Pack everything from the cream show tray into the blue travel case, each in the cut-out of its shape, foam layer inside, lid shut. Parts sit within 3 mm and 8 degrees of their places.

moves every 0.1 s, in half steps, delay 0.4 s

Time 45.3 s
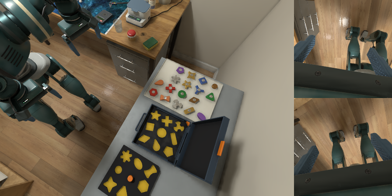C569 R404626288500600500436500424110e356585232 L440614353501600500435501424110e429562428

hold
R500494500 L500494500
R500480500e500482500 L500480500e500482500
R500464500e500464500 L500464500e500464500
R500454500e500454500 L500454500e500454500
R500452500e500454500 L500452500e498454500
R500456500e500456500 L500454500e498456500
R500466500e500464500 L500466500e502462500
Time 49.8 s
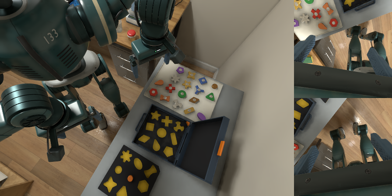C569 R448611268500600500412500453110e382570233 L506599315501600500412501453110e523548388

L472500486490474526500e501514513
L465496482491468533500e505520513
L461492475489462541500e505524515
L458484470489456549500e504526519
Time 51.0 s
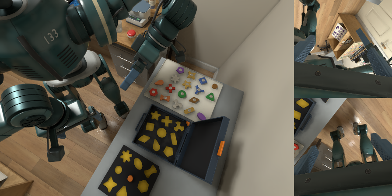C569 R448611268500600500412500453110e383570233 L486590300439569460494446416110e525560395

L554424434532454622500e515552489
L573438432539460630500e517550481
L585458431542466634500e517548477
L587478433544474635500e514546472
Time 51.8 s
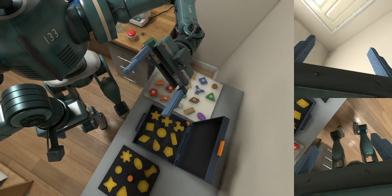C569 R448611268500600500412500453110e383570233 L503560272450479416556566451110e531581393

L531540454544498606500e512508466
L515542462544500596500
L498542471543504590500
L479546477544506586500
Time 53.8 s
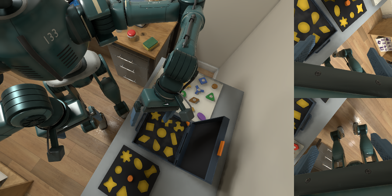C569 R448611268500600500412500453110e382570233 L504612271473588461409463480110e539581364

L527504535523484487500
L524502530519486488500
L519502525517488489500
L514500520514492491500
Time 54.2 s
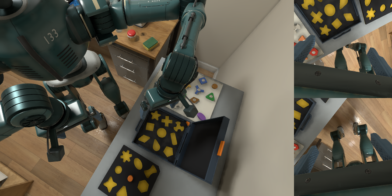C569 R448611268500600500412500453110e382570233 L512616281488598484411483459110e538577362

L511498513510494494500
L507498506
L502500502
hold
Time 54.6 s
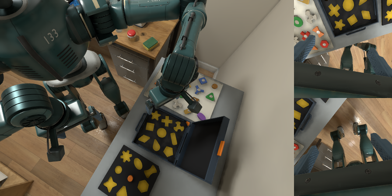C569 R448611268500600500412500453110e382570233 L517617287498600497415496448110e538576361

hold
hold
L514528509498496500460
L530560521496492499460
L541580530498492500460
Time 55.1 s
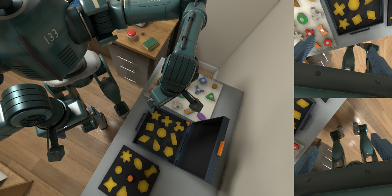C569 R448611268500600500412500453110e382570233 L518616289500600500416500446110e538575360

L546588533500492500460e497522551
L546592533500490500465
L548592533498490500500
L548592533498490500500
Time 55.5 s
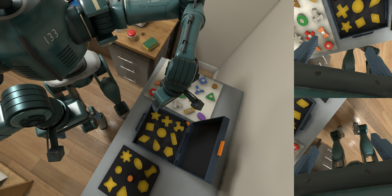C569 R448611268500600500412500453110e382570233 L522625292500600498418499443095e538578365

L548592533500490500500
L546592533500490498500
L544590530500490498500
L534576524500492500500
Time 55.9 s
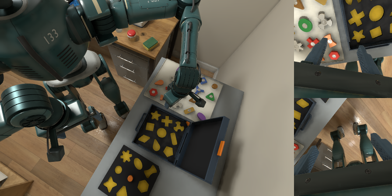C569 R448611268500600500412500453110e382570233 L533645299500600498422499438059e537584374

L519560515
L509532506
L502510500
hold
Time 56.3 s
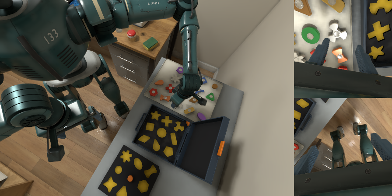C569 R448611268500600500412500453110e382570233 L543666306501600499427500432055e536588379

hold
hold
hold
L500518500
L498534502500498500500
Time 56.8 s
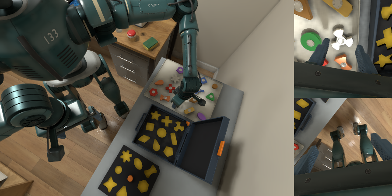C569 R448611268500600500412500453110e382570233 L545672307501600499427500432055e537589378

L498536502
L500526500
L500514500
hold
hold
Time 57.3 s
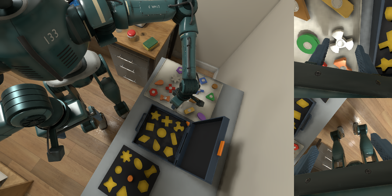C569 R448611268500600500412500453110e382570233 L544676307501600499428500431055e537590377

L500500500
L500500500500500498488
hold
L500500500
hold
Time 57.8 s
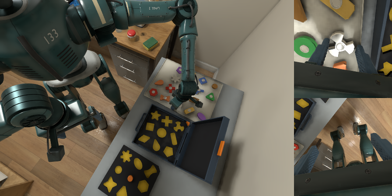C569 R448611268500600500412500453110e382570233 L544679307501600499428500431055e537591376

L500496500
L500474498500502500500
L500448492498504500507e500482510
L499442467500508500500
L499450438500512500500
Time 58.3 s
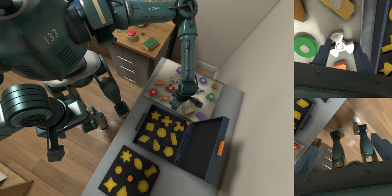C569 R448611268500600500412500453110e382570233 L544679307502600499428500431047e537591376

L500472418500512500500
L500488410500512500500
L498500409500514500500
L499504414500514500500
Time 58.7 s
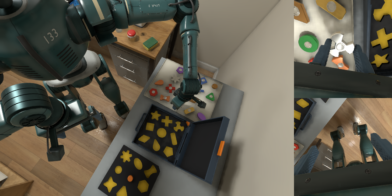C569 R448611268500600500412500453110e382570233 L544669303502600498425500434047e537588376

L500514436500510500500
L500522465e495504458
L501518488498502500500
L501504496
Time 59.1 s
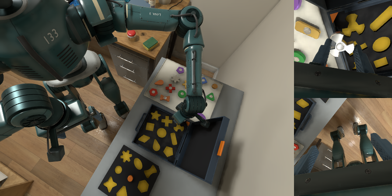C569 R448611268500600500412500453110e382570233 L544667283501600499418500442047e539589358

hold
hold
hold
L500516500
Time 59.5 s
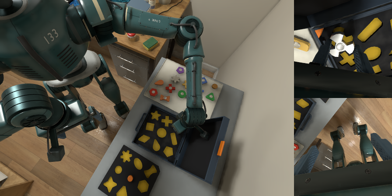C569 R448611268500600500412500453110e382570233 L544670276501600498416500445047e538590348

L500532498
L500530498
L498520500
L498514500
L500512500
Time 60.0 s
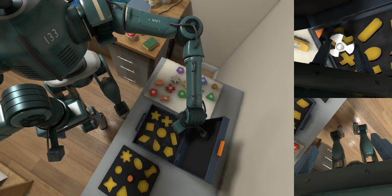C569 R448611268500600500412500453110e382570233 L544672276501600498416500445047e538591348

hold
hold
hold
hold
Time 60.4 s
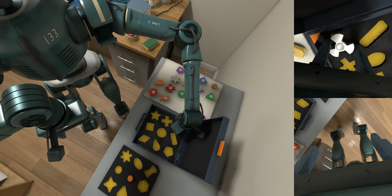C569 R448611268500600500412500453110e382570233 L544677276501600498416500445047e537593346

hold
L500498500
hold
hold
L500498500500500500510
L500498500500500500506
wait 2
L500496502
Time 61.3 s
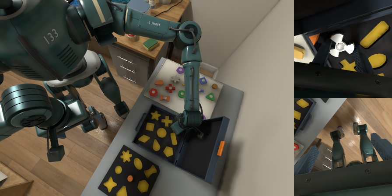C569 R448611268500600500412500453110e382570233 L544678276501600498416500445047e537594346

L502470509500496500500
L506444520500490500500
L515450551500480500500
L524474585500472500500
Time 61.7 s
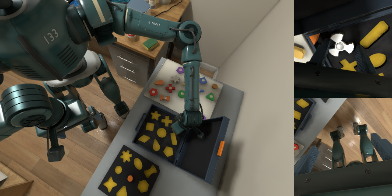C569 R448611268500600500412500453110e382570233 L544678276501600498416500445053e537594346

L531490601500470500500
L532498604500470500500
L530500605502470500500
L530500603502470500500
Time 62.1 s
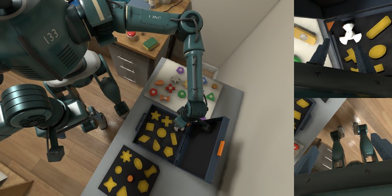C569 R448611268500600500412500453110e382570233 L546668284501600498423500436053e538590354

L530500603500470500500
L530500603500470500500
L530502603500472500500
L530506597500472502500
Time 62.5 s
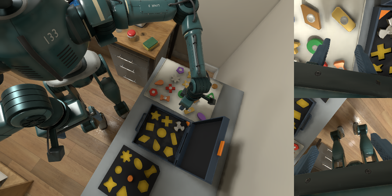C569 R448611268500600500412500453110e382570233 L553668307502600498439500420053e537589376

L522514575502478502500
L516522549502486500500
L507516524
L503506507500498500500
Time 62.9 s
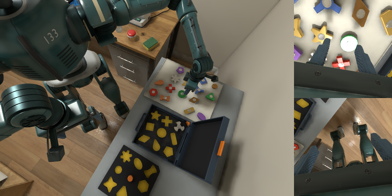C569 R448611268500600500412500453110e382570233 L560668330502600498459499409053e531587394

hold
hold
hold
hold
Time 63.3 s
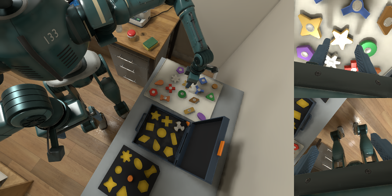C569 R448611268500600500412500453110e382570233 L563671339502600499467499406053e528586400

L500500500500500498506
hold
hold
hold
L500510500
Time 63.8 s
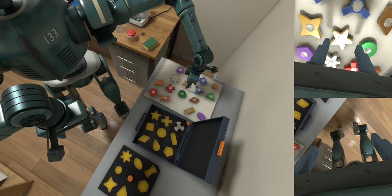C569 R448611268500600500412500453110e382570233 L563671339502600499467499406054e528586400

L500528502
L500536502
L500532500
L500520500
L500508500
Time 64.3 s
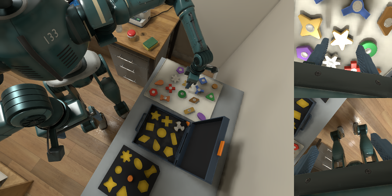C569 R448611268500600500412500453110e382570233 L563672339502600499467500406059e528586400

hold
hold
L500500500500500500460
L500500500500500500460
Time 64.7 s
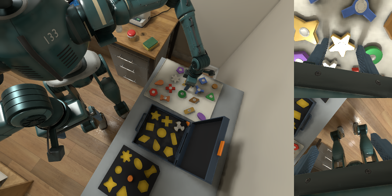C569 R448611268500600500412500453110e382570233 L563679339502600499467500406059e529586397

L500500500500500500460
L500500500500500500490
L500496500500498500490
L498470498500496500490
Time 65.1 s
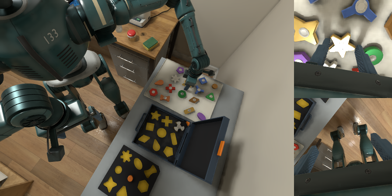C569 R448611268500600500412500453110e382570233 L563679339502600499467500406050e529586397

L494444492500492500500
L473440473500484500500e491500512
L451452452500474502500e501504496
L438472437500472500500e511504478
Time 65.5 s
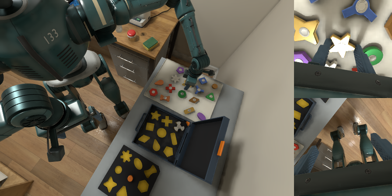C569 R448611268500600500412500453110e382570233 L563678339502600499468500405049e529586397

L431490431500472500500
L428500428500470500500
L429500431500470502500
L429500431500472502500
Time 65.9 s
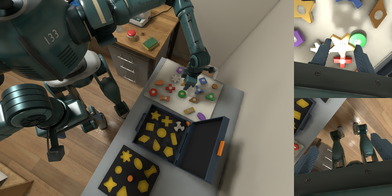C569 R448611268500600500412500453110e382570233 L555667332502600499483499402049e528586399

L430500429500472500500e525502434
L430500429500470500500e524498428
L432498429498470500500
L431500433500472500500
